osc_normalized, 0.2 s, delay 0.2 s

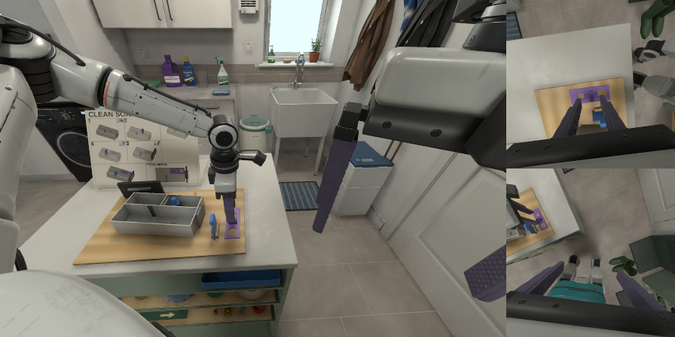R 302 -33 324, 0 0 -100, 0 -100 0, 128. L 432 274 68, 0 0 -100, -85 -53 0, 44. Base. Camera 146 42 497, 70 38 -60, 48 -88 0

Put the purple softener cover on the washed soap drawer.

[0.000, 0.000, 0.000, 0.000, 0.000, 0.000, -1.00, -0.001, -0.005, -0.086, -0.012, -0.006, -0.013, 0.31, 0.000, 0.000, 0.000]
